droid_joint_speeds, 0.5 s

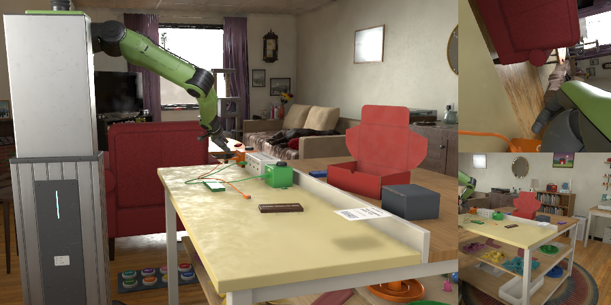R joints -27 61 84 -22 22, 378 -615 75, 11 -65 -75, 98 18 -1, 19, tips 15 23 124, 15 71 125, 7 43 75, -10 40 66. Torso joints 802. Base. Camera -1499 -369 387, 98 -13 -17, -14 -99 -1

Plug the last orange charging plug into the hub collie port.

[-0.37, 0.27, 0.37, -0.67, 0.72, 0.81, 0.000, 0.000, 0.000, 0.000, 0.000, 0.000, 0.000, 0.000, 0.000, 0.000, 0.000, 0.000, 0.000, 0.000, 0.000, 0.000]
